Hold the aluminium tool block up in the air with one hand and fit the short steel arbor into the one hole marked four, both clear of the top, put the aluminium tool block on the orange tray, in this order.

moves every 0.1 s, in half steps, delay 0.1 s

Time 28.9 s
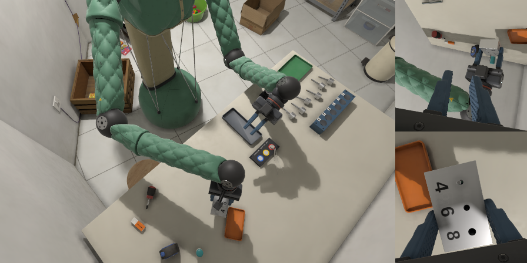C565 R525737281494597475403499523060e417703354 L550706343435546440568500426024e552749477

R559504441498498499500
R561510440498496499500
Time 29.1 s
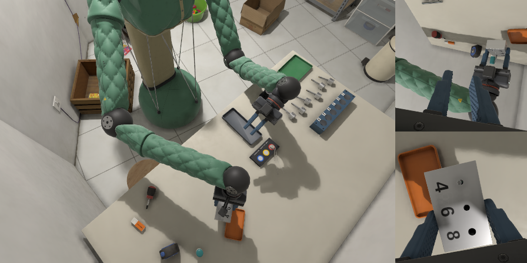C565 R529738276494597476403499522060e424701354 L550706343435546440568500426024e552749477

R548518451
R531526467
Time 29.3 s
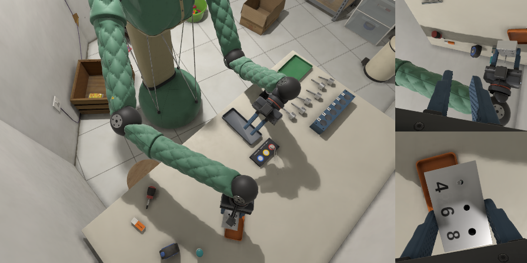C565 R535741269494597476402499521060e434698354 L550706343434546440568500426024e552749477

R514526485
R502518499
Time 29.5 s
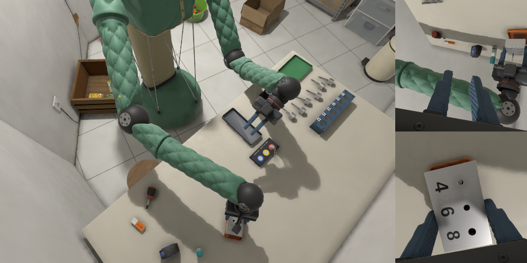C565 R539744265494597476402499521060e440696355 L550706343434546440568500426024e552749477

R499508504 L499496502
hold
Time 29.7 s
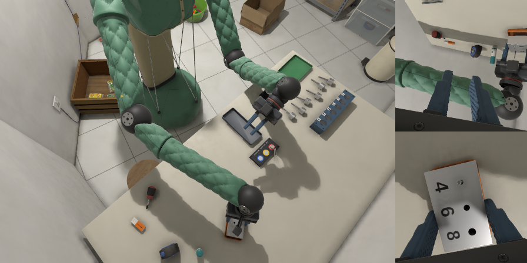C565 R539747264494597475402499521060e441697355 L549706343434546440568500426024e552749477

hold
R501492504
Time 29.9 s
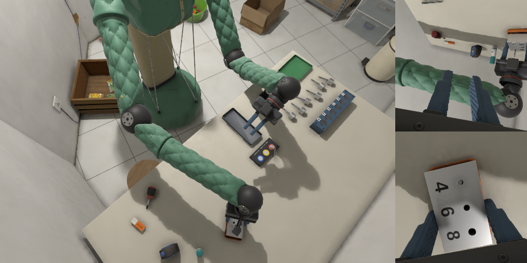C565 R539748264494597475402500521060e441697356 L549706343435546440568500426024e552749477

hold
R499494504 L499496504
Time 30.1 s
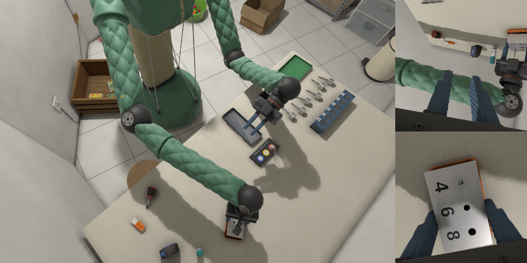C565 R540748264494597475402500521060e442697356 L550706343435546440568500426024e552749477

R499496504
R498500506
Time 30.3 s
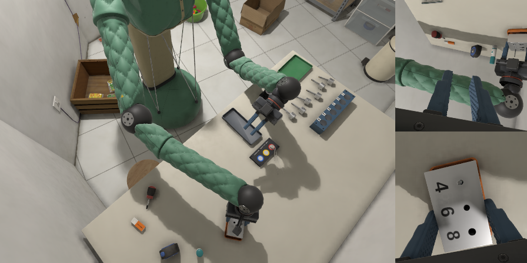C565 R540748264494597475402500521060e441697356 L550706343434546440568500426024e552749477

R501502504
R499504504
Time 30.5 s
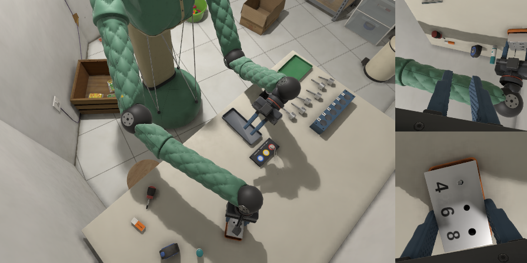C565 R540749264494597475402500521060e441697356 L549706343434546440568500426024e552749477

R501502504
R499502504
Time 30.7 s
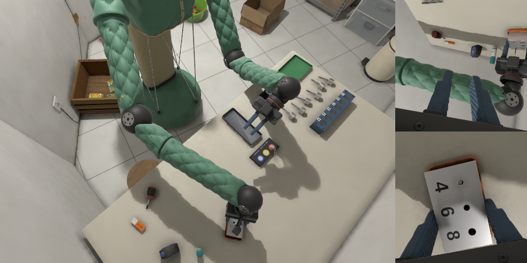C565 R540750264494597475402500521060e442698356 L549706343434546440568500426024e552749477

R499502504
R498492506
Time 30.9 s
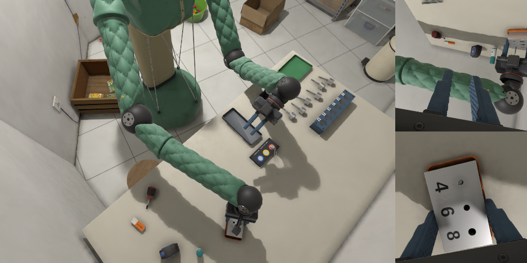C565 R540751264494597475402500521060e442698356 L550706343434546440568500426024e552749477

R499492504
hold
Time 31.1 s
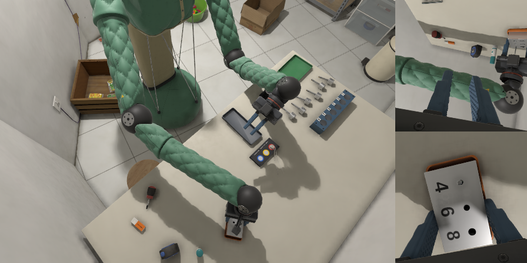C565 R540751264494597475402500521060e441698356 L550706343434546440568500426024e552749477

hold
hold
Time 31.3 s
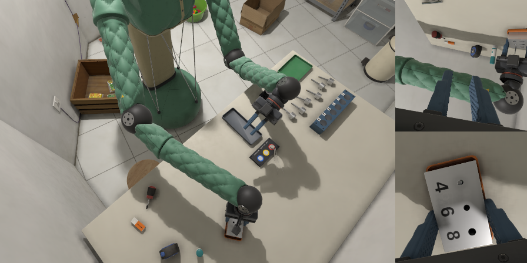C565 R540751264494597475402500521060e441698356 L550706343434546440568500426024e552749477

hold
R499492504500500500520
R499494502
hold
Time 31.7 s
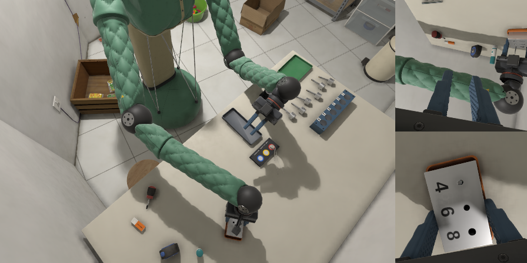C565 R540751264494597475402500521060e441698356 L550706343434546440568500426024e552749477

hold
R499498504
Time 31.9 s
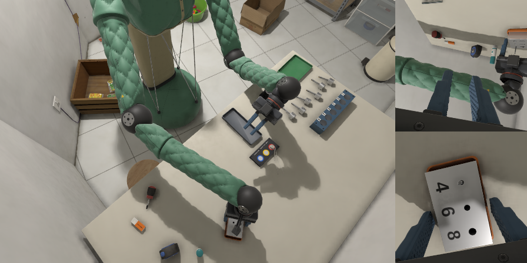C565 R540750264494597475402500521080e442698356 L549706343434546440568500426024e552749477

hold
hold
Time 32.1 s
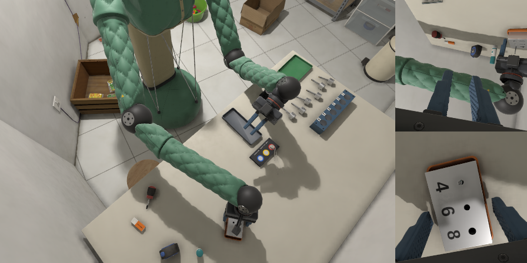C565 R540750264494597475402500521080e442698356 L550706343434546440568500426024e552749477

hold
R499494504
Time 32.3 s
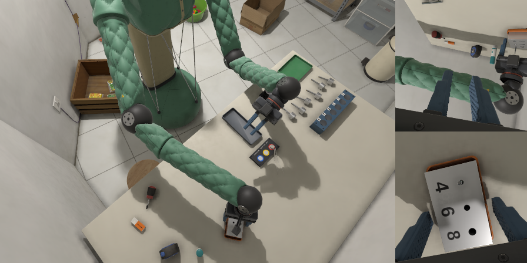C565 R540751264494597475402500521080e442698356 L550706343434546440568500426024e552749477

R500484506
R501470511
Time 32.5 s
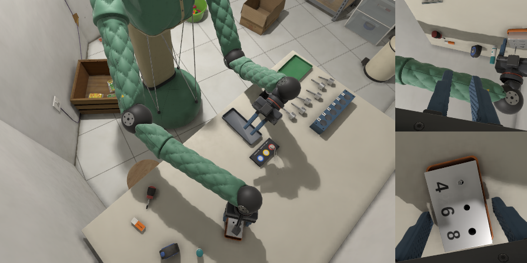C565 R539750264494597475402500521080e442698356 L550706343434546440568500426024e552749477

R503444519
R505424530
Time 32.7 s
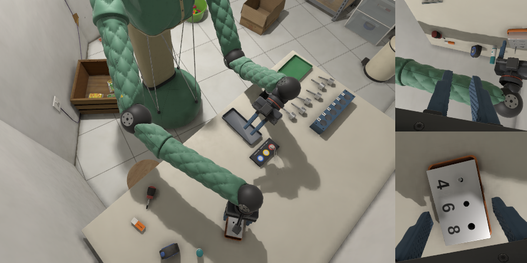C565 R540747265494597475402500521080e441697356 L550706343434546440568500426024e552749477

R509414544
R511414554
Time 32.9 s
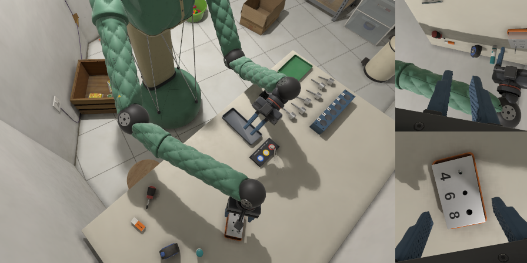C565 R540739268495597475402500521080e439696355 L549706343434546440568500426024e552749477

R512418557
R511430553
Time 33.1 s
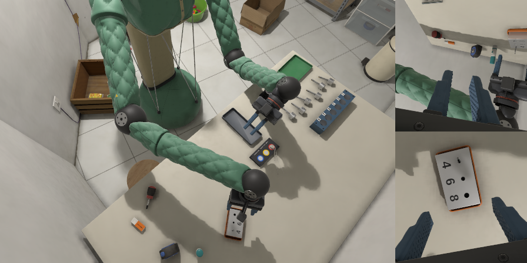C565 R542730274495597475402500521080e437694353 L550706343434546440568500426024e552749477

R508448539
R504464526
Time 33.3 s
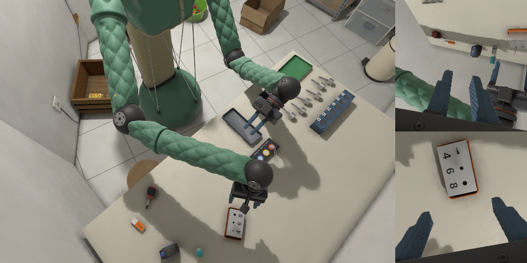C565 R543723279495597475402500521080e436693353 L550706343434546440568500426024e552749477

R500480515
hold
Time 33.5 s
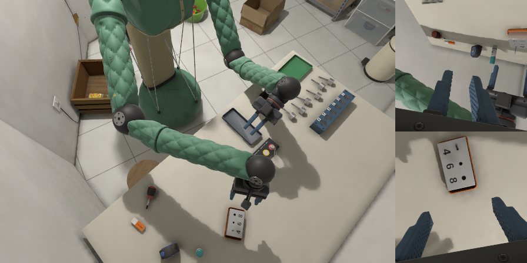C565 R543721281494597475402500521080e436692352 L550706343434546440568500426024e552749477

hold
hold
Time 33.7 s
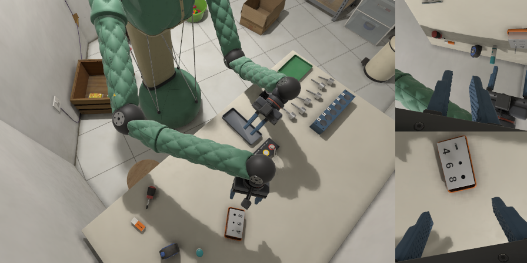C565 R543721281494597475402500521080e436692352 L549706343434546440568500426024e552749477

hold
hold
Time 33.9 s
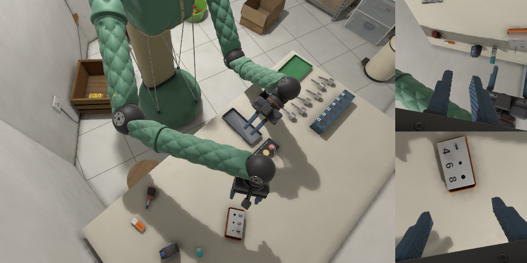C565 R543721281494597475402500521080e436692352 L549706343434546440568500426024e552749477

hold
hold
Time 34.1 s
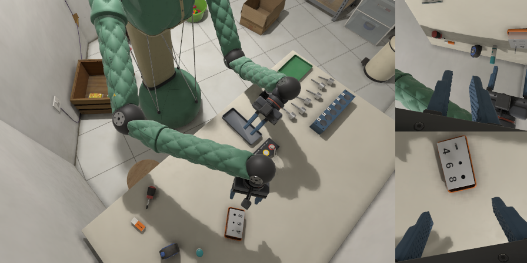C565 R543721281494597475402500521080e436692352 L550706343434546440568500426024e552749477

hold
hold
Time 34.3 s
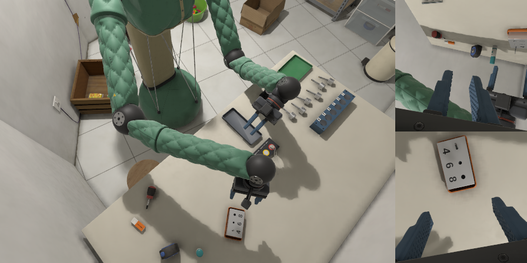C565 R543721281494597475402500521080e436692352 L549706343434546440568500426024e552749477

done
